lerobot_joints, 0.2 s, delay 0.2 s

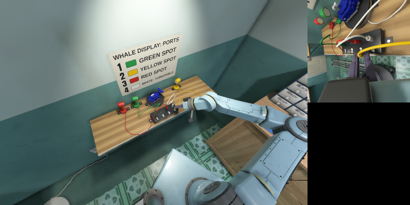R joints 29 84 86 126 -93 42 26, 401 304 101, -15 73 -67, 79 -31 -52, 11. Torso joints 515. Base. Head 33 55. Camera 1 224 692, 48 31 -82, 54 -84 0
{"j1.pos": 28.7, "j2.pos": 84.4, "j3.pos": 86.2, "j4.pos": 126.3, "j5.pos": -92.9, "j6.pos": 41.6, "j7.pos": 26.2, "grip.pos": 15, "t1.pos": 515.5, "forward.pos": 0.0, "left.pos": 0.0, "turn_left.pos": 0.0, "pan.pos": 32.5, "tilt.pos": 55.0}

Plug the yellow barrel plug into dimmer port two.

{"j1.pos": 25.2, "j2.pos": 78.8, "j3.pos": 83.5, "j4.pos": 132.2, "j5.pos": -112.0, "j6.pos": 39.3, "j7.pos": 34.7, "grip.pos": 0, "t1.pos": 514.6, "forward.pos": -0.1, "left.pos": 0.1, "turn_left.pos": 0.0, "pan.pos": 32.4, "tilt.pos": 55.0}
